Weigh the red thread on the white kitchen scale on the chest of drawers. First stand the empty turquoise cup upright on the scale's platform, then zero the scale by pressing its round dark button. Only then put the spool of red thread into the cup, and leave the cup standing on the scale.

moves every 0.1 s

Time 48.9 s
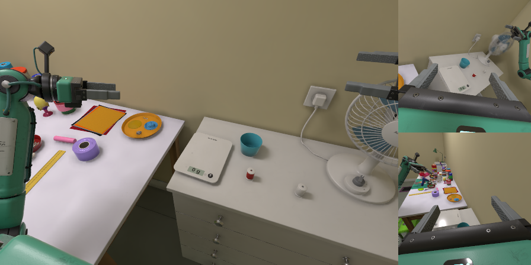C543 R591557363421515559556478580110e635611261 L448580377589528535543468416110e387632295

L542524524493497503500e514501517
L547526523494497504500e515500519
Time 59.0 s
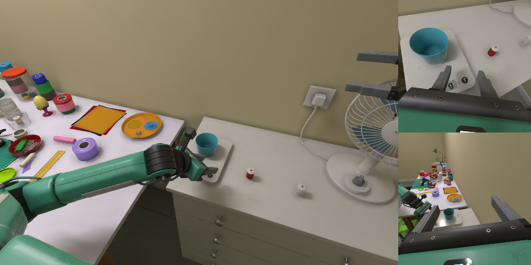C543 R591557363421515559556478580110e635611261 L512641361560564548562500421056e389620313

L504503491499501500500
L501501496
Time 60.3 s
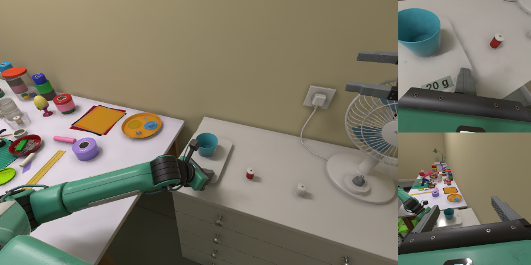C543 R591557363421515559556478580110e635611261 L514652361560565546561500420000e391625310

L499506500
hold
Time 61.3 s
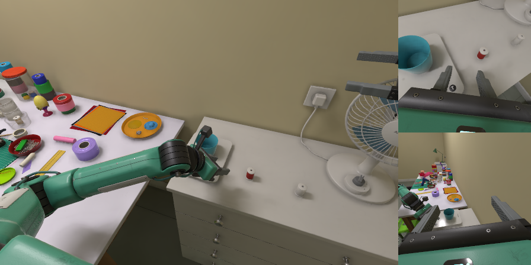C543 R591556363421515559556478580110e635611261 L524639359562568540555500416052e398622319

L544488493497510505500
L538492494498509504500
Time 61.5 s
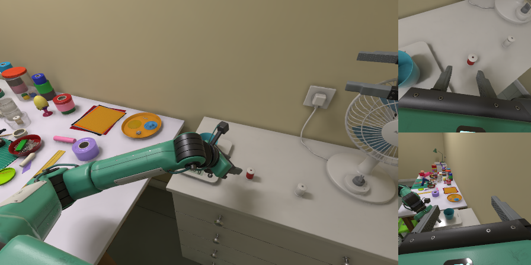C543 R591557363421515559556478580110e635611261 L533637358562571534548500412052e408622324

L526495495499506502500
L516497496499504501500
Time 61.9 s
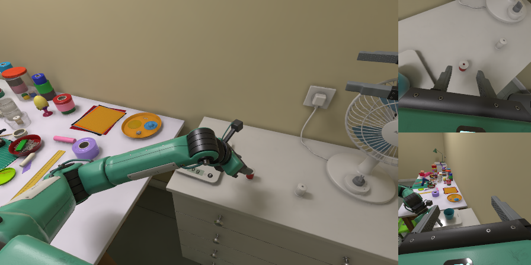C543 R591556363421515559556478580110e635611261 L539636357562572530544500410052e416622328

hold
hold
L502501501499500502500
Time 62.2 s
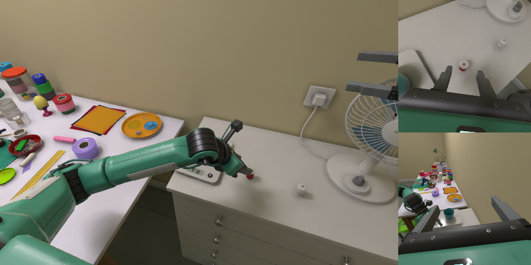C543 R591556363421515559556478580110e635611261 L539636357562572530544500410052e416622328

L505504502498500505500
L510508504496500508500
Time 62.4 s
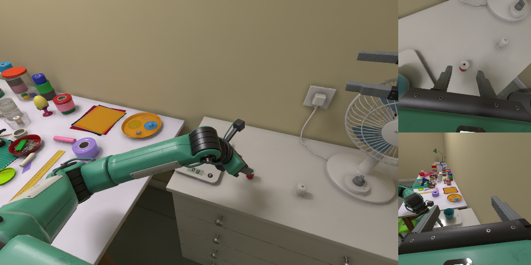C543 R591556363421515559556478580110e635611261 L540637358560575529544500410052e419622330

L513512506495499511500
L514516506494499513500
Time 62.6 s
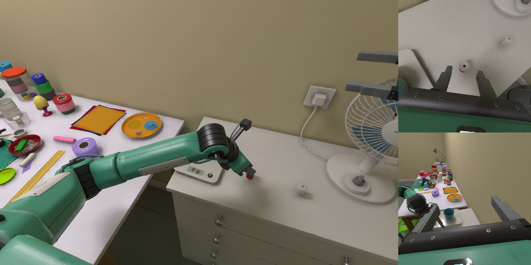C543 R591556363421515559556478580110e635611261 L543640359554580527544500410052e425621332

L513518505494500512494
L510519504495500509500
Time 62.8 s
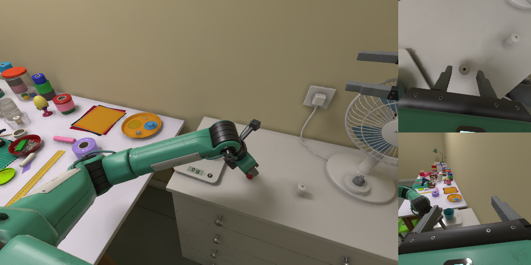C543 R591556363421515559556478580110e635611261 L546644360546586523544500410049e431619334

L507518504497500507494
L504513502498500505500
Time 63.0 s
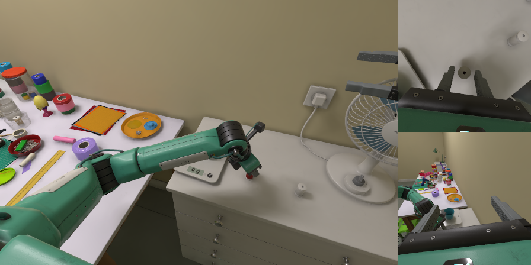C543 R591556363421515559556478580110e635611261 L548648361541589520544500410043e435619335

L502508501499500503495
hold
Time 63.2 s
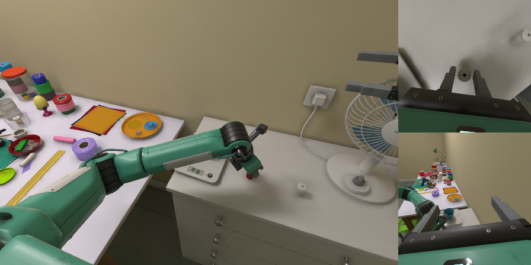C543 R591556363421515559556478580110e635611261 L549650362539590519544500410038e437619335

hold
L499499499500500500494
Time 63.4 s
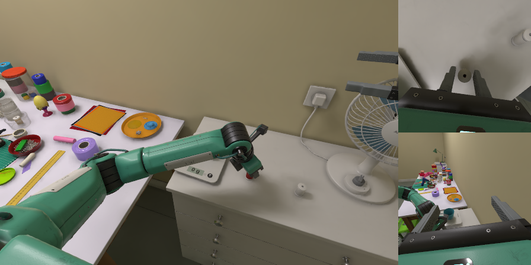C543 R591556363421515559556478580110e635611261 L549650362539590519544500410038e437619335

hold
L499499499500500500494
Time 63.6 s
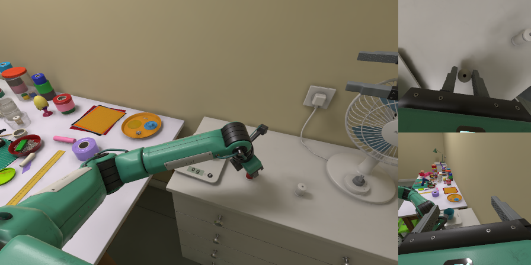C543 R591556363421515559556478580110e635611261 L549650362539590519544500410032e437619335

hold
L499499500500500499494
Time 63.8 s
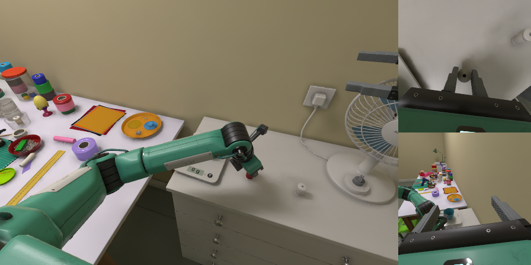C543 R591556363421515559556478580110e635611261 L549650362539590519544500410027e437619335

hold
hold
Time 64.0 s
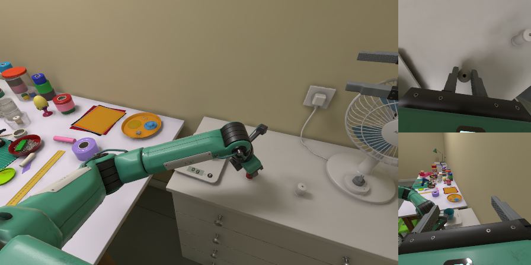C543 R591556363421515559556478580110e635611261 L549650362539590519544500410027e437619335

hold
L499492499500499500500
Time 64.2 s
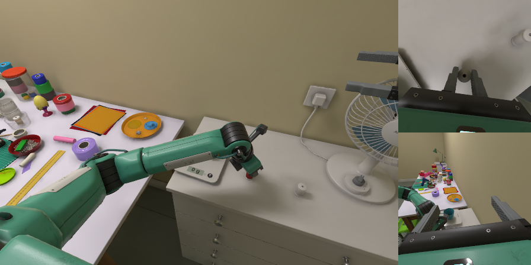C543 R591556363421515559556478580110e635611261 L549650362539590519544500410027e437619335

L499483499
L499469500500499500500
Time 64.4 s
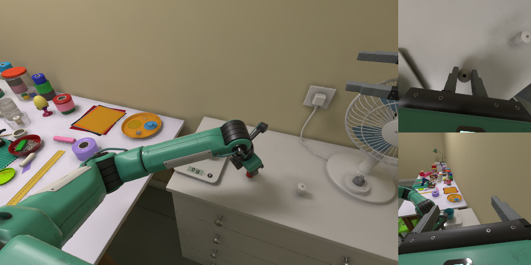C543 R591556363421515559556478580110e635611261 L549647362539590520545500411027e437618336

L498458501500498500500
L491454505500497500500
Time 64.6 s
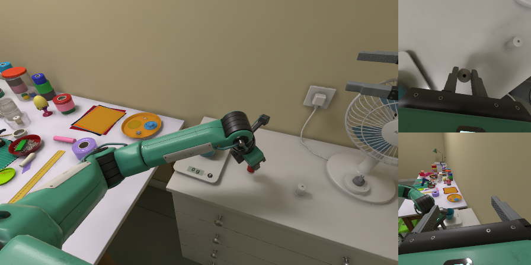C543 R591556363421515559556478580110e635611261 L548639362539590520546500411027e438615338

L483456512500495500500
L472467520500493500500
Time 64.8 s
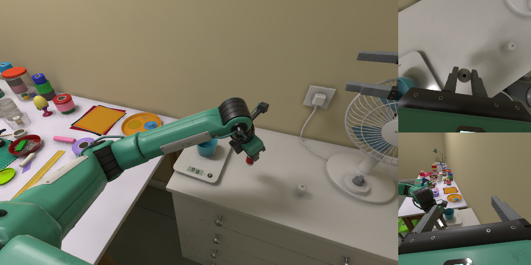C543 R591556363421514559556478580110e635611261 L546632364539590521548500412027e437611340

L464480525500492500500
L458490529500491500500
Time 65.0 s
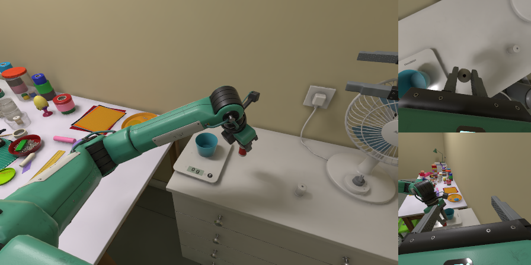C543 R591556363421514559556478580110e635611261 L538625370537590524554500416027e432608341

L457497531501491500500
L458501531501491501500
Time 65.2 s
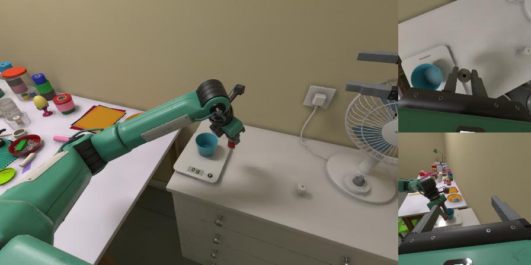C543 R591556363421515559556478580110e635611261 L531624375536590525559500419027e425607340

L460501529500491501500
L464502525500492500500
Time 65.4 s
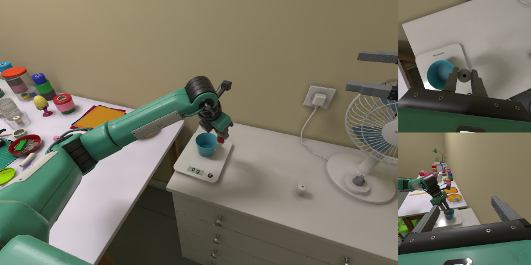C543 R591556363421515559556478580110e635611261 L521625383533590528565500424027e419606339

L470504521500494500500
L480506514500496500500
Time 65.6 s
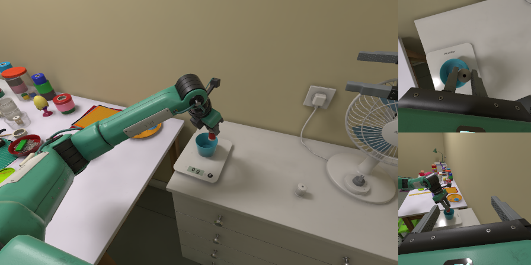C543 R591556363421515559556478580110e635611261 L514626388532590530568500427027e414605338

L489506507500497500500
L495503502
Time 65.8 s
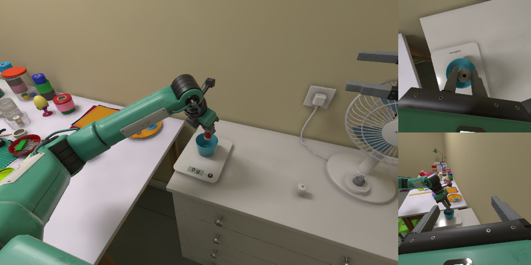C543 R591556363421515559556478580110e635611261 L512627389531590530570500429027e413606337

hold
hold
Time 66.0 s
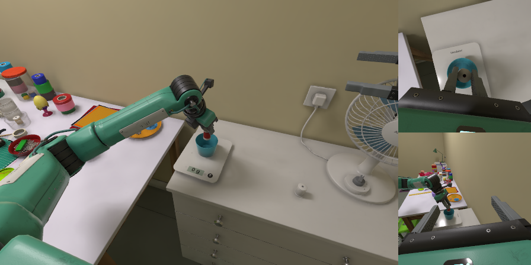C543 R591556363421515559556478580110e635611261 L511628390531590531570500429027e412606337

hold
hold
L500505499
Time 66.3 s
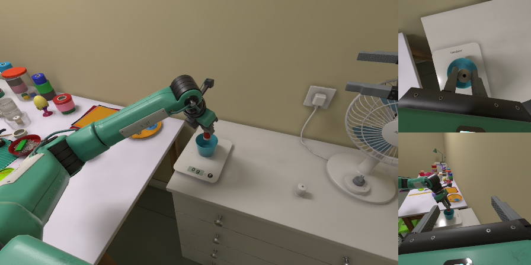C543 R591556363421515559556478580110e635611261 L511628390531590531570500429027e412606337

L500512500
L501520500
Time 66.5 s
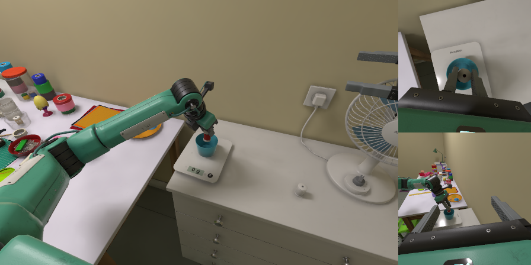C543 R591556363421515559556478580110e635611261 L511631390531590531570500429027e412607337

L501526500
L501526499
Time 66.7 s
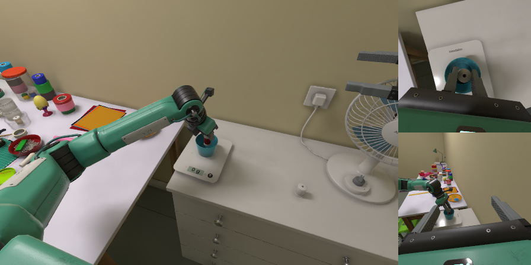C543 R591556363421515559556478580110e635611261 L512637390531590530570500429027e412609336

L500522499
L500518499501501500500
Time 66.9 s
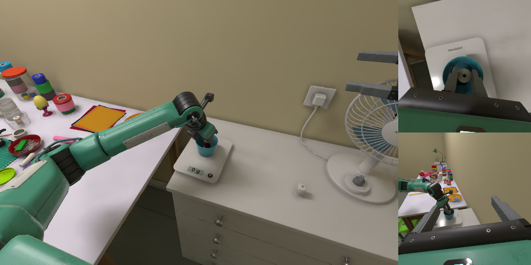C543 R591556363421515559556478580110e635611261 L512642390531590531570500429027e412611334

L500514500
L500509500
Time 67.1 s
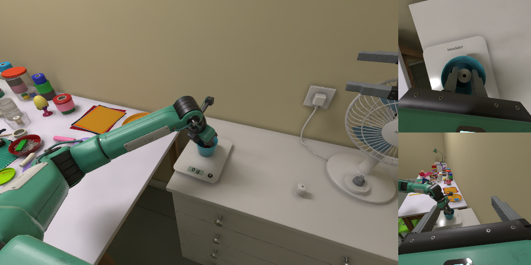C543 R591556363421515559556478580110e635611261 L512644390531590531570501428027e412612334

L500505499
hold
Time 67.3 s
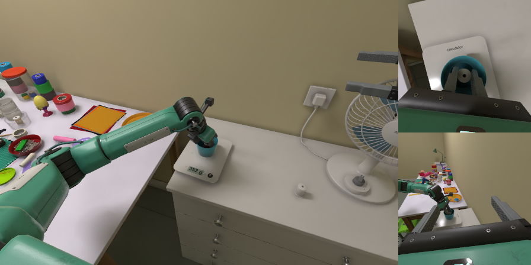C543 R591556363421515559556478580110e635611261 L512645391531590531570501428027e412612334

L499502499
hold
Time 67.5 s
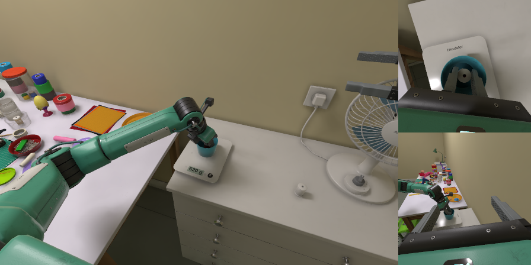C543 R591556363421515559556478580110e635611261 L512645391531590531570501428027e412612334

hold
L499502499500499500510
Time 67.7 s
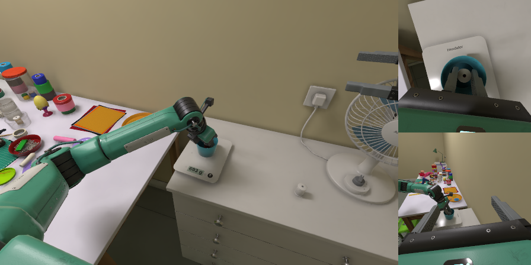C543 R591556363421515559556478580110e635611261 L512645391531590531570501428027e412612334

L499502499500500500506
hold
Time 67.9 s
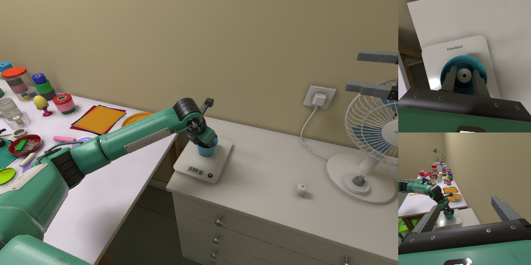C543 R591556363421515559556478580110e635611261 L512646390531590531570500428034e412613333

L500499499500500500500
L500494499
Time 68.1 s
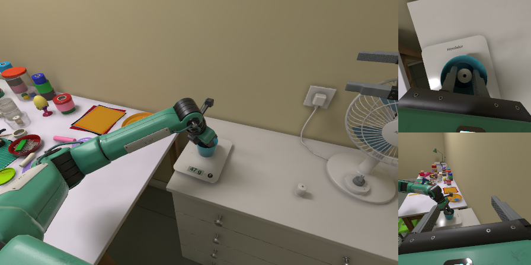C543 R591556363421515559556478580110e635611261 L512646390531590531570500428033e412613333

L500486499
L499472499
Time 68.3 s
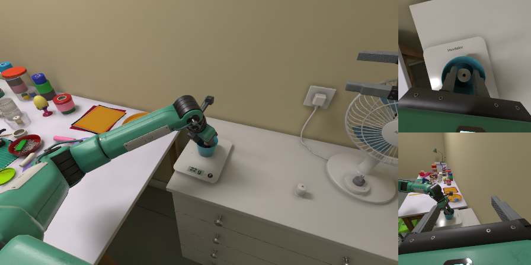C543 R591556363421515559556478580110e635611261 L512642390531590531570500428033e412612334

L498457498500500499500
L494450494503500496540
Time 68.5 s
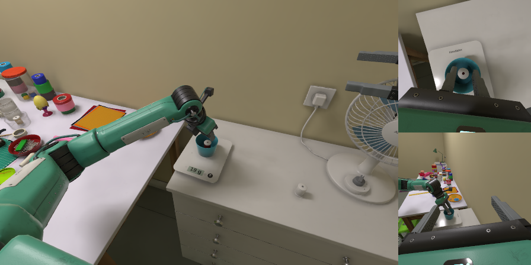C543 R591556363421515559556478580110e635611261 L511632390532589531570500428033e412609335

L487451486508500492540
L481459481510500489540
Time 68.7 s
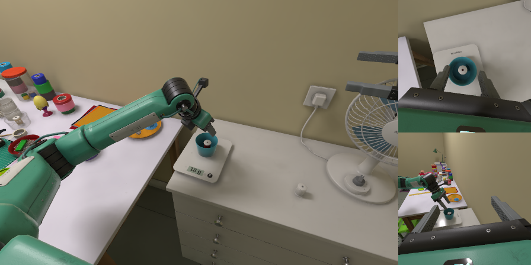C543 R591557363421515559556478580110e635611261 L508623387538584538570500428071e407606335

L480467481510500489540e466500482
L484476485508500491531
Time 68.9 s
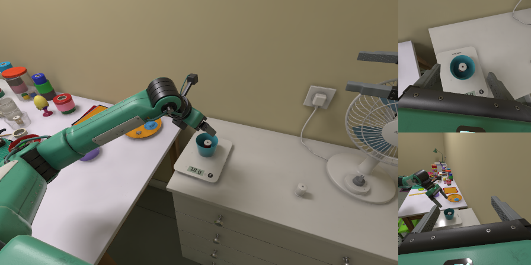C543 R591556363421515559556478580110e635611261 L504616383545578543570500429109e399606331

L491485489506500494500
L496492494503500497500
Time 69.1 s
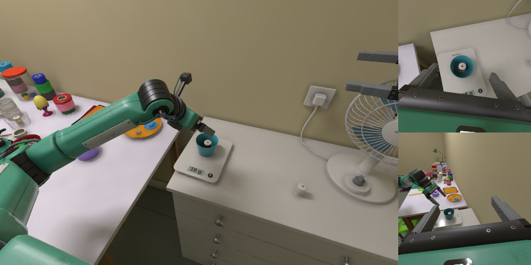C543 R591556363421515559556478580110e635611261 L503614381547575546570500429110e395606328

L498496497
L499498499500500499500
